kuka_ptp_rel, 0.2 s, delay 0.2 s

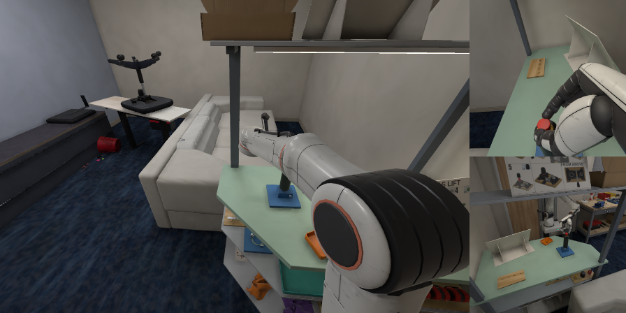R joints -16 9 103 -83 79 138, 691 -35 248, 68 -16 -71, -23 -97 -1, 8, tips 22 47 176, 22 88 178, 10 64 89, -15 60 80, -31 59 73. Torso joints 426. Base. Camera 30 163 692, 83 6 -56, 7 -100 0

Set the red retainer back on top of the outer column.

GRIP(9.3)
SET_thumb({thumb_x -0.7, thumb_y -11.3, thumb_z 2.7})
SET_index({index_x -1.1, index_y 10.6, index_z 2.7})
